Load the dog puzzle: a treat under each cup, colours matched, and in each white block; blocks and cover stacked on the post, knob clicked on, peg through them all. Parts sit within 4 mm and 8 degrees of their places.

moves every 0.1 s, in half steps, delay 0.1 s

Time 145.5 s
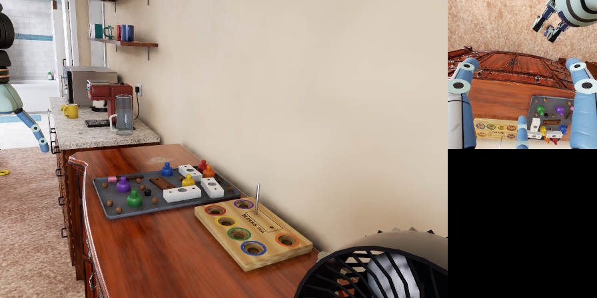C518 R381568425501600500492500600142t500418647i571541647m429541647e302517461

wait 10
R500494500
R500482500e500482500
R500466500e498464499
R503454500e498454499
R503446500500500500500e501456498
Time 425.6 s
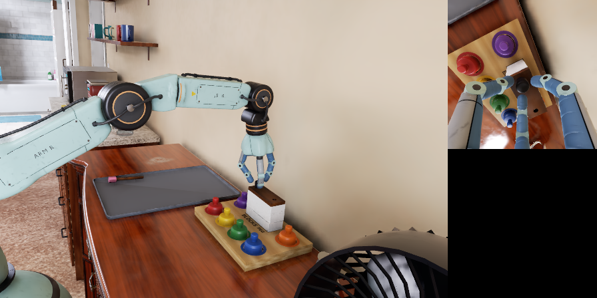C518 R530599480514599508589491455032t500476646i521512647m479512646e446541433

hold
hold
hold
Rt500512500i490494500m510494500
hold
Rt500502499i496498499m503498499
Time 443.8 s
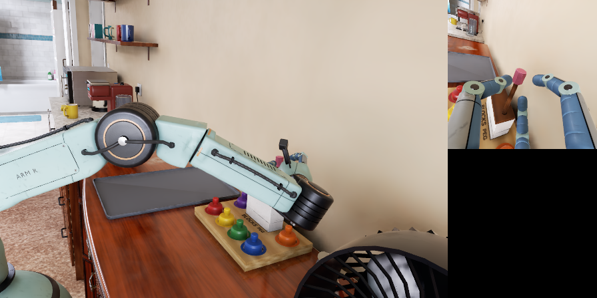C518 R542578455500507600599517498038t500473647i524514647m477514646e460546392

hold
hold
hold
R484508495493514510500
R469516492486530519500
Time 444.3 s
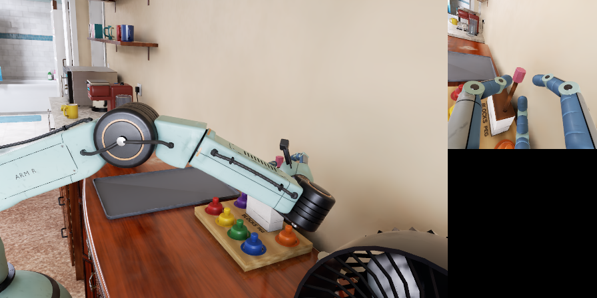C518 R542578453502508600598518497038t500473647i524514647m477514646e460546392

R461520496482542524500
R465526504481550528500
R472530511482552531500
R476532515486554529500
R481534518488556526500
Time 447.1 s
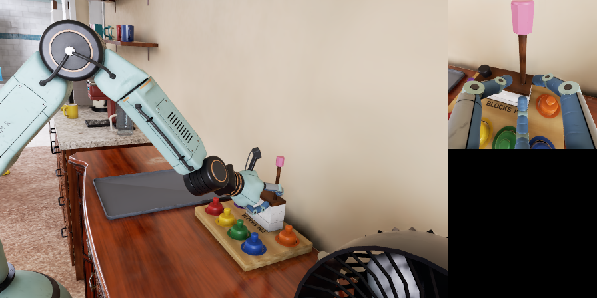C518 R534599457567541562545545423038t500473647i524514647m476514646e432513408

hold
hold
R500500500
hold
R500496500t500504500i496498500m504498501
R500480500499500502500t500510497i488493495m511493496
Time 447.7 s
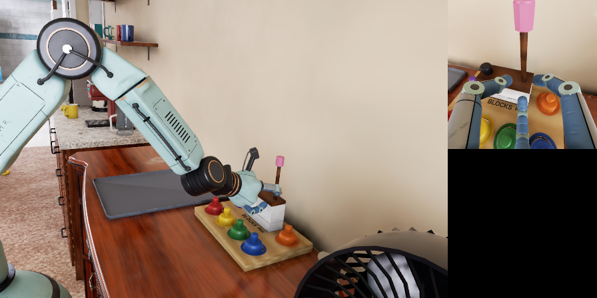C518 R533599457567541562545545423038t500473647i524514647m476514646e431513407

R502460501496500505500t500503500i497498500m503498500
R500444503490498513500t500511496i486492494m513492494
R500438503483498520500t500497501i503502502m497502502
R502440501479500522500
R503446502479500522500
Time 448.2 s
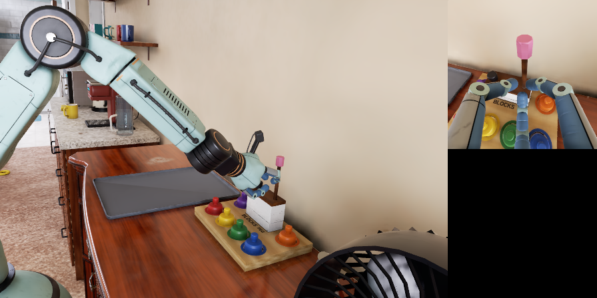C518 R533588457562551560542543420015t500483645i512507644m487507644e424508406

R503450502479500522500i504502501
R503450502475500526500
R503446502473500530500
R506444502472502531500
R511444506470502530500
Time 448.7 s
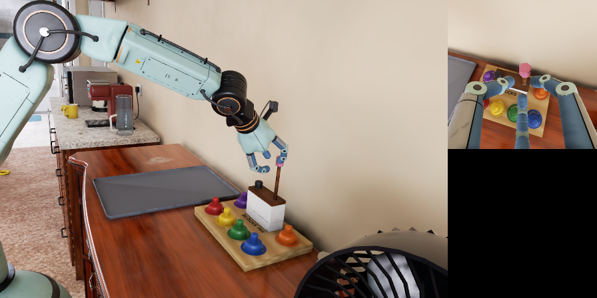C518 R533574458547575546533533412030t500477646i520511647m480511647e422507408

R524460515472502527500
R534480528478500523500
R532500527486500515500
R524514521492500507500
R512512514498500503500
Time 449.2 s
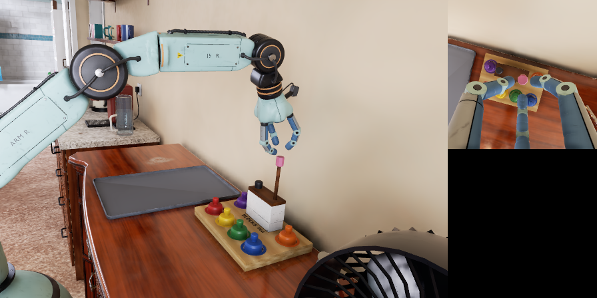C518 R539566462528592526526519405030t500477646i520511647m480511647e441524416

R504506505
hold
R500500500
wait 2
Rt500505500i496498500m505497500
hold
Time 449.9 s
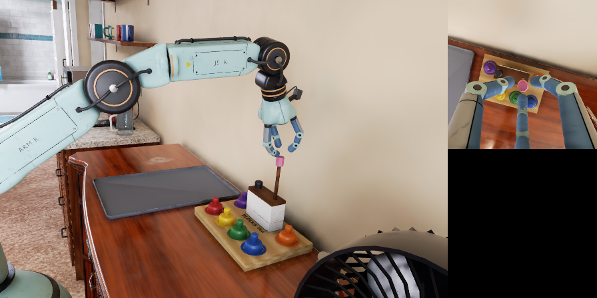C518 R540567463527593525526518405030t500477646i520511647m480511647e444529418

Rt500505500i496498500m505497500
R502502501t500505500i496497500m505497500
Rt500505500i496497500m505497500
R500500500t500505500i496497500m505497500
Rt500505500i495498500m505497500
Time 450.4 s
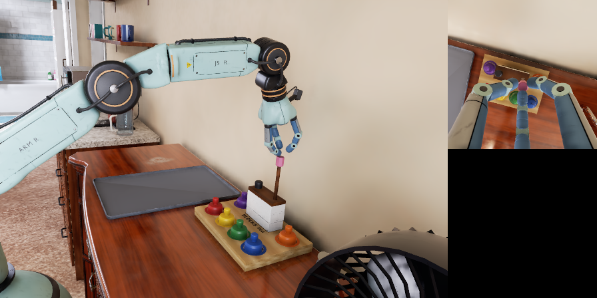C518 R540567463527593525526518405015t500485647i514508647m487507647e444530418

Rt500505500i495498500m505497500
Rt500505500i495498500m505497499
Rt500505500i495497500m505497499
Rt500505500i495497500
Rt500502499i498499499
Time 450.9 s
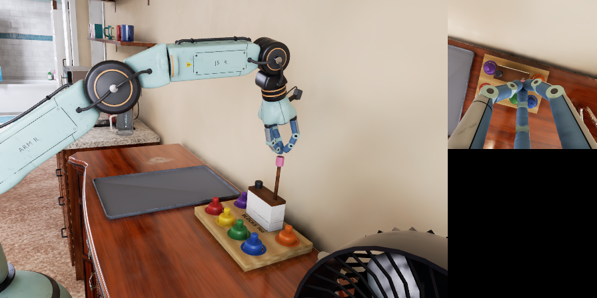C518 R540567463527593525526518405001t500492647i508505647m494504647e444529418

R502502501t500505497i494496496m507496496
Ri494496496m508495496
R499502502
R499502502t500505498
hold
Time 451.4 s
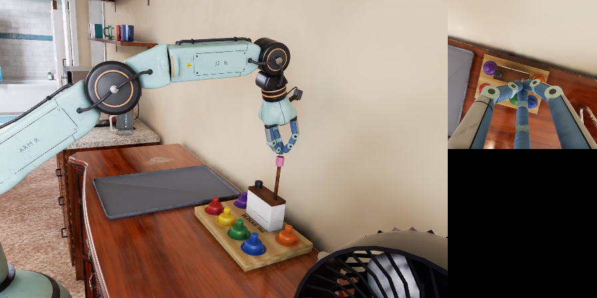C518 R540568463527593525526518405000t500493647i507504647m494504648e444530418

hold
R500508500
R500516500
R500518497m506496496
R500518497m506497496
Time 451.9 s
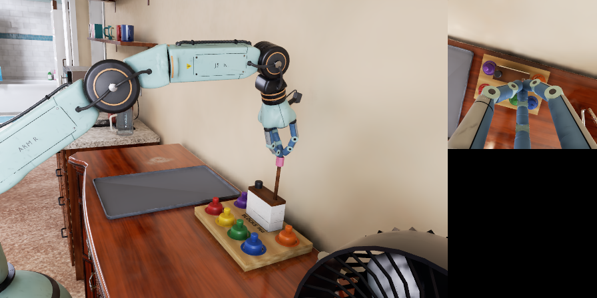C518 R540570464527593525526519405000t500493647i507504647m495503647e444529418

R501522496t500504497
R502526497
R503530500m504498498
R503532500i494498497
R502532501t500504498m503499499
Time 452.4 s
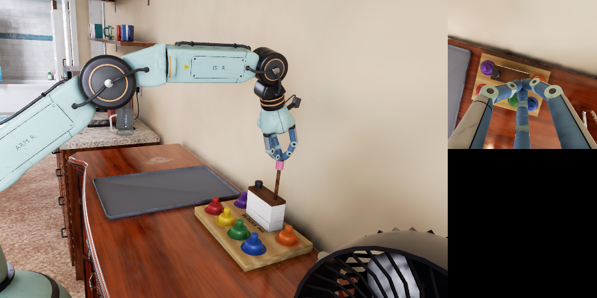C518 R540573463528593526526519405000t500491647i508503647m496502646e443527418

R502530501m503500499
hold
Rt500504498i495498497
hold
Rm503501499
R503516500t500503498
R503526500m502501499
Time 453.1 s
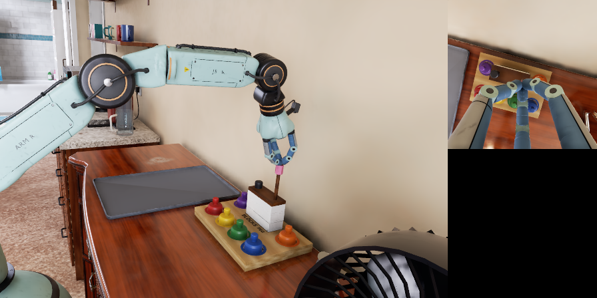C518 R540576463528593526526519405000t500491647i509503647m497502645e442527418

R501538498i495498498
R500544500
R502542501
R502532501t500503498i496499498m502502500
Rt500502498
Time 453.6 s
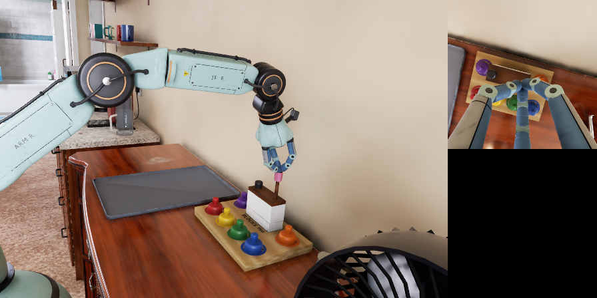C518 R540582463528593526526519405000t500491646i509502646m496503645e442526418

hold
hold
R502526501
R502540501m501502500
R502546501
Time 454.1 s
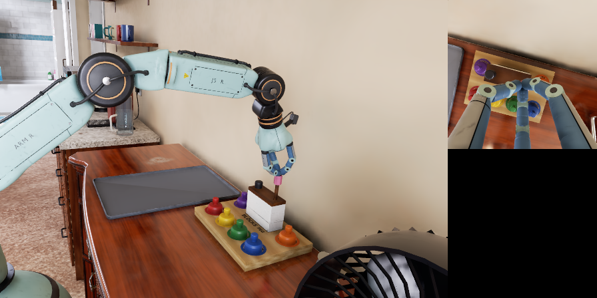C518 R540585463528593526526519405000t500490645i509502646m497502644e442526418

R502542501i496499498
R502532501t500502499
hold
hold
hold
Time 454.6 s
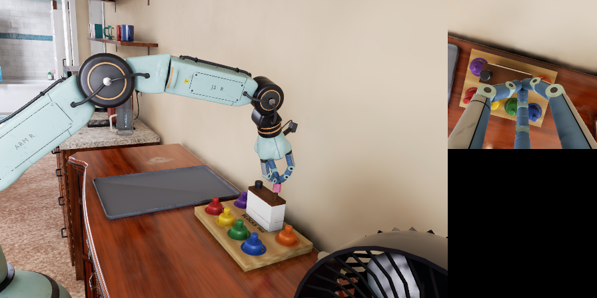C518 R540589463528593526526519405000t500490645i509502646m497502644e442526418

R502528501
R502542501
R502546501i496499499
R502542501t500502499
R502532501
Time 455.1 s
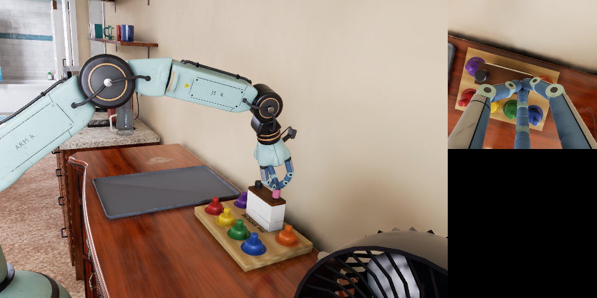C518 R540595463528593526526519405000t500490645i509501646m497502644e442527418

hold
Ri497500499m500503501
Rt500502499
Ri497499499
R502502501t500499500i500501500m497505502
R498476499t500488501i510506501m486511504
R492444494t500477501i519512501m477516503
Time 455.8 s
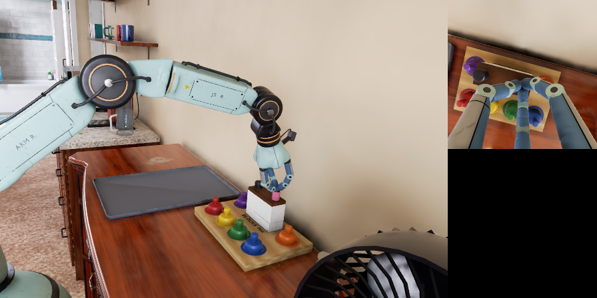C518 R540595463527593525526518405002t500489646i510502646m495505645e442527418

R482418484t500478500i519513501m478513501
R479422482t500487500i512509500m486507500
R484444485t500497500i505505500
R492470491i501502500m498499500
R498490496t500502500i499501500
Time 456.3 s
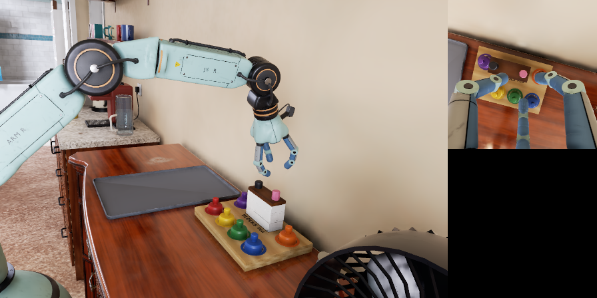C518 R536577459527593526526519405050t500466646i529515647m472518647e437521416

Rm501499500
Rm501499500
Rt500501500i499500500m501499500
Rt500501500
Rt500501500
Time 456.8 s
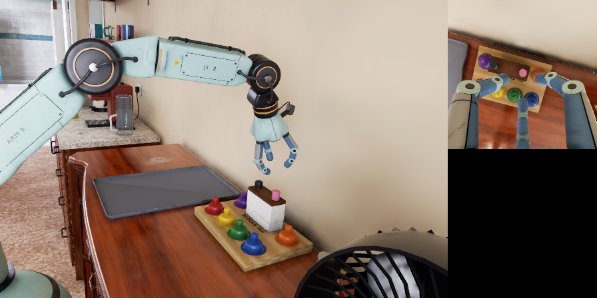C518 R536577459527593525526519405048t500468646i528516646m473517647e437520415

Ri499500500m500499500
Rt500501500m501499500
hold
hold
hold
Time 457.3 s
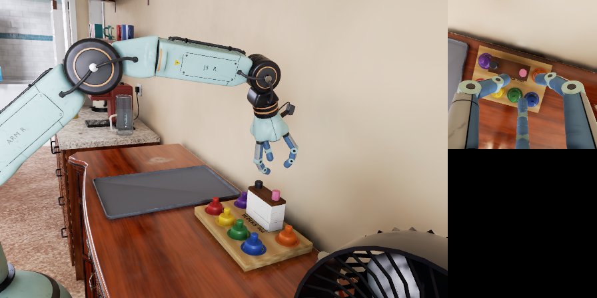C518 R536577459527593525526519405046t500469646i527516646m473516647e437520415

done
